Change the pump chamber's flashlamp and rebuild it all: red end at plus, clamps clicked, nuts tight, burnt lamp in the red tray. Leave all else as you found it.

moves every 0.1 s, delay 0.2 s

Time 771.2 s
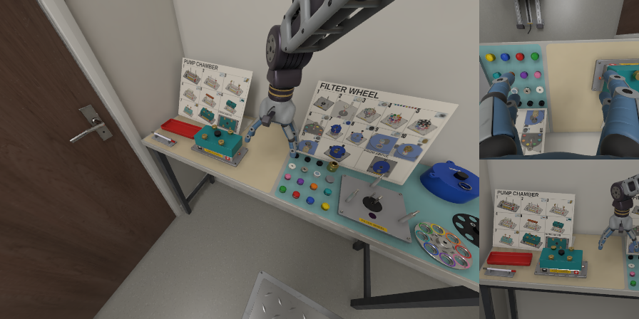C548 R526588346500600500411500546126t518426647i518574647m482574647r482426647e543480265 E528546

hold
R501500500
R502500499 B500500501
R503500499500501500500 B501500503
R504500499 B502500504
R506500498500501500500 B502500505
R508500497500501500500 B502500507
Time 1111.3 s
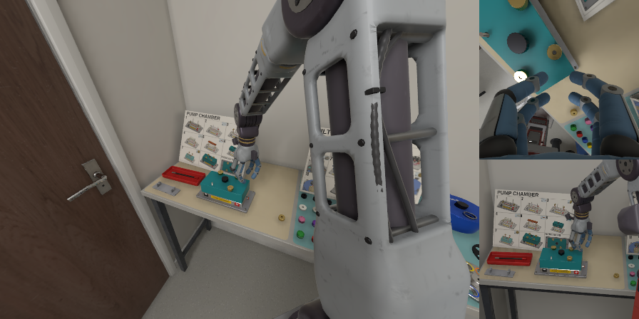C533 R509603378500600500577500564031t519477647i518523646m482523647r482477646e528483306 E482533

R530500480499448499500
R530500481499448499500
R530501481500448500500
R530500480500448500500
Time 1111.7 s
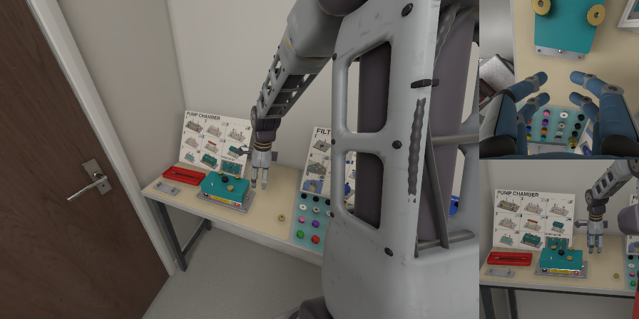C533 R522603370500600500510500599032t519476647i518524646m482524646r482476647e533479299 E482533

R529501481500449499500
R528504482500451499500
R525510484499457499500
R520519487499465499500
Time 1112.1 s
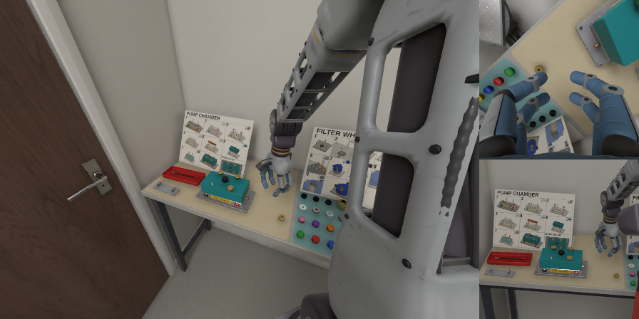C533 R533603363499600501446499584032t519476647i518524646m482524646r482476647e538476292 E482533

R514526491500475499500
R508528495500485500500
R504526497500492500500
R502524498500496500500
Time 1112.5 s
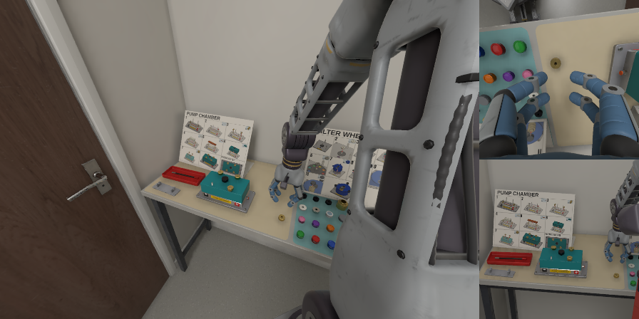C533 R542610357500600500411500545032t519476647i518524646m482524646r482476647e541477294 E482533

R501519499
R500514500
R500508500
hold
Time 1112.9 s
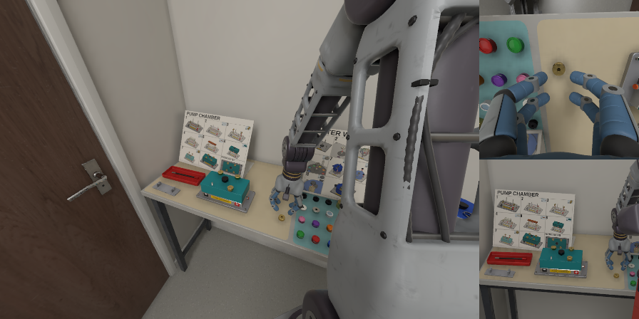C533 R544621356500600500407500537032t519476647i518524646m482524646r482476647e542480302 E482533

R500501500
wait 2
R500507500
R500514500
R500516500
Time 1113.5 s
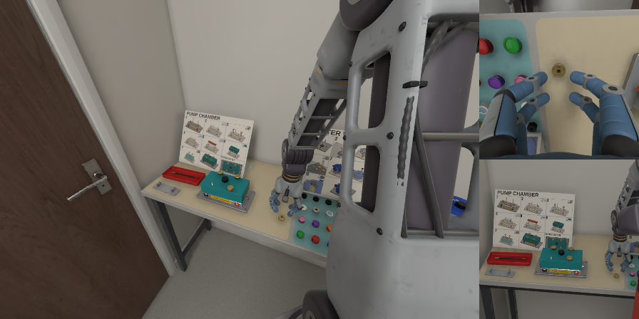C533 R544623356500600500407500537032t519476647i518524646m482524646r482476647e542481304 E482533

R500513500t500502500i500499500m500499500r500502500
R500510500t500505500i500495500m500496500r500505500
R500508500t500505500i500492500
Rt500505500i500496500m500496500r500505500
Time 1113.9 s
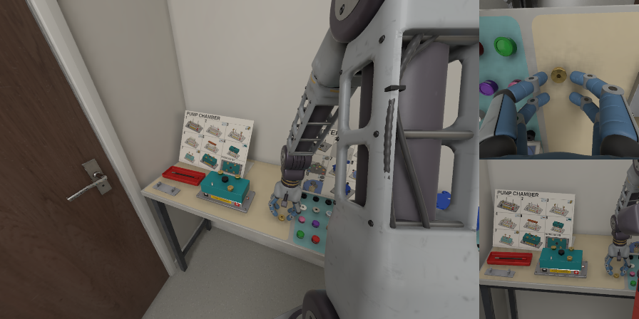C533 R544628356500600500407500538032t519476647i518524646m482524646r482476647e542483310 E482533

Rt500505500i500496500m500496500r500505500
R500500500t499500500i500501500m500496500
Rt500499500m500496500r500503500
Rt500507497i500490497m500493497r500508497
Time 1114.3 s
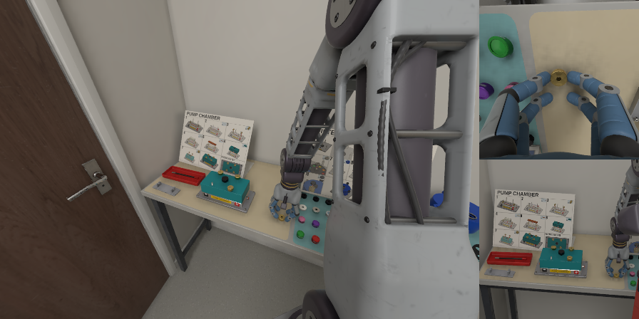C533 R544631356500600500407500538022t519481647i518519647m482519646r482483647e542484312 E482533

Rt500515495i500481493m500485494r500516493
R500499500t500519492i500474489m500479490r500522489
R500491500m500484493r500516492
R500481500t500518493i500474489m500487494
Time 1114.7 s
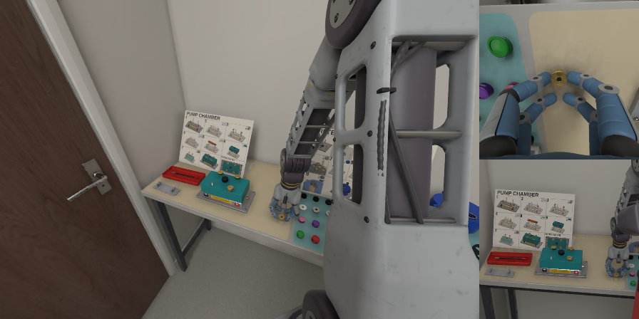C533 R544631356500600500407500538020t518483646i518519646m482511644r482492644e542485312 E482533

R500469500
R499460500500499500500
R493455502500494500500
R485456504500488499500
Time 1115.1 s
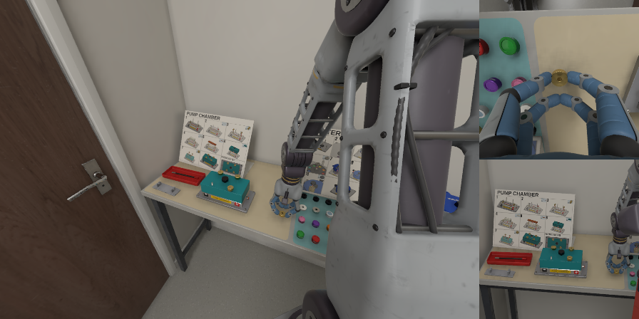C533 R544623356500600500407500538019t518484647i518518646m482507642r482496642e542481305 E482533

R474464507500479499500
R463474509499470500500t500517493i500475490m500489495r500511495
R452487513499461500500
R444495515500454500500
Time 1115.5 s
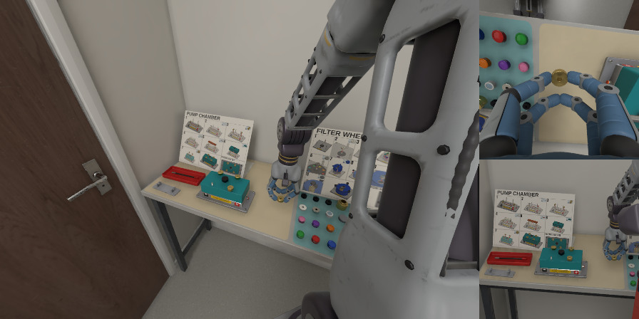C533 R537605358500600501402500520019t518484647i518518646m482506642r482496642e539475290 E482533

R439499516500450500500
R438499517500449501500t500516493i500477490m500490495r500509495
R437500517499449501500t500515494i500478491m500491496r500509496
R438501516500450500500r500508496
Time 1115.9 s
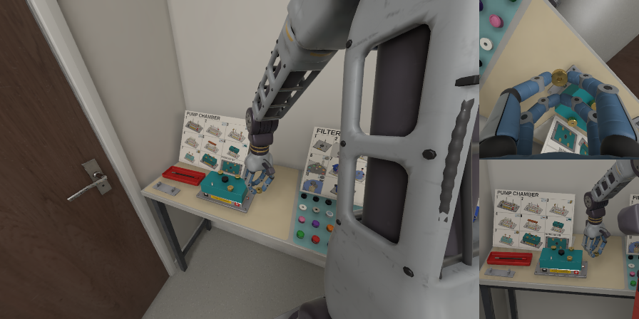C533 R514601364501600500411501455019t518484647i518518647m482507643r482495642e532477294 E482533

R438501516500450501500
R440500516500451501500
R447500514500456501500
R456500511500463500500t500514494i500479491m500492496
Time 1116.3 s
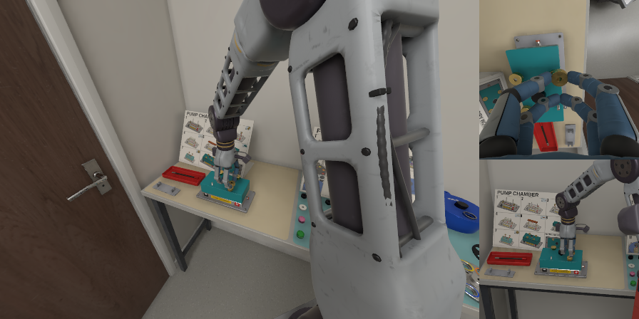C533 R490602370501600500458500409019t518483647i518519647m482507643r482495642e520482303 E482533

R469504508500474500500
R480507506500484501500
R490508503500492501500t500515494i500478491
R496509501501496501500
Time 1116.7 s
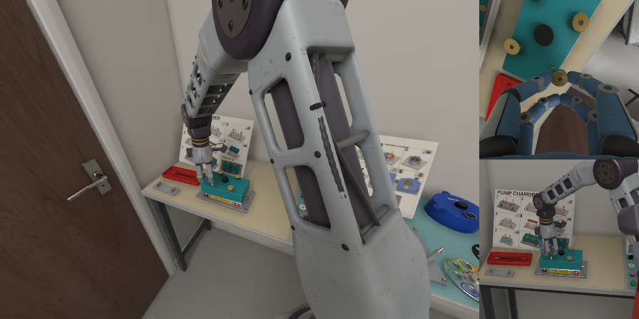C533 R467602376501600500521499402019t518483647i518518647m482507643r482495642e509488309 E482533

hold
R500502500500500500500
hold
hold
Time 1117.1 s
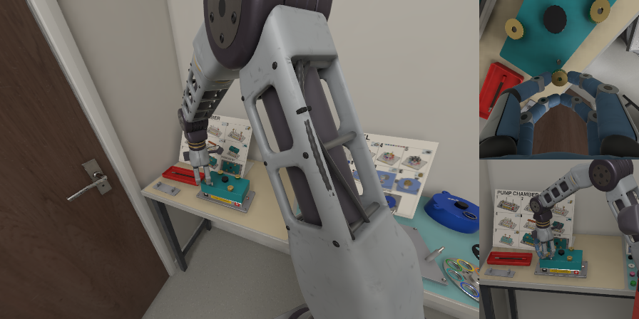C533 R464605377500600500530500404019t518483647i518518647m482507643r482495642e507490310 E482533

R506501502
R511503504
R510503504
R507503502
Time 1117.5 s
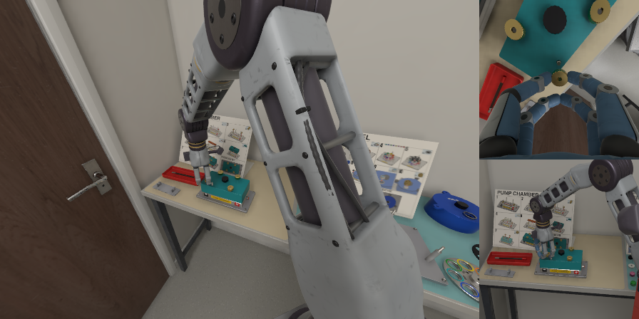C533 R465606377500600500529500404019t518483647i518518647m482507643r482495642e508490311 E482533

R504505501
R501506500
R500507500
R500507500
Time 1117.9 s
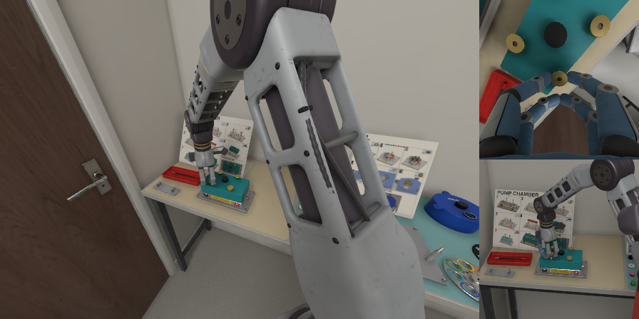C533 R468607378500600500529500404019t518483647i518518647m482507643r482495642e509490312 E482533

hold
hold
hold
hold
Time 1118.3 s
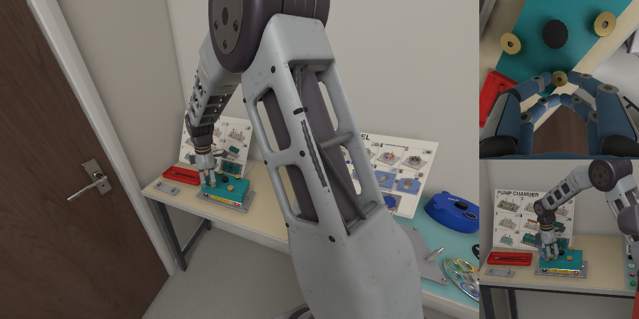C533 R468610378500600500529500404019t518483647i518518647m482507643r482495642e508491313 E482533

R500500503500524500500
R499500507500547500500
R501500508500555500500
R503500507500556500500
R504500507500556500500
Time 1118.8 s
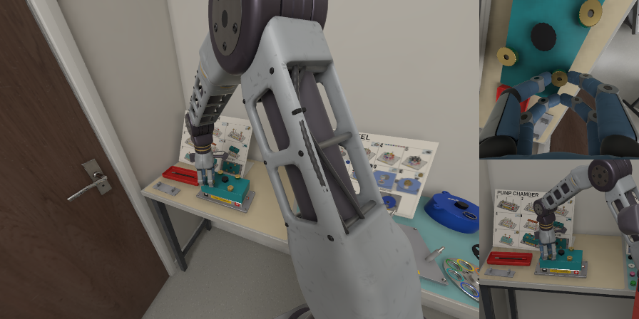C533 R468610379500600500495500400019t518483647i518518647m482507643r482495642e508492314 E482533

R505500506500556500500
R506500505500556500500t500514495i500479492r500507497
R507500504500553501500t500511496i500484494m500494497r500505497
R505500502500535500500t500504498i500495498m500498499r500502499
